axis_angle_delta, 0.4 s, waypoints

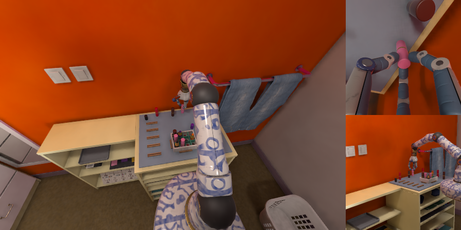R 679 -56 925, 12 0 -99, 99 -1 12, 20, tips 0 -17 148, 16 9 147, -16 9 148. Base. Camera 19 137 1551, 67 -12 -73, -18 -98 0

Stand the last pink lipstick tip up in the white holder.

position: -3.5 0.0 2.8; rotation: 0.00 -0.01 -1.00 5.9; gripper: 0.2; thumb: 0.0 1.2 -0.7; index: -1.5 -0.8 -0.9; middle: 1.5 -0.9 -1.0
base: 0.0 0.0 0.0
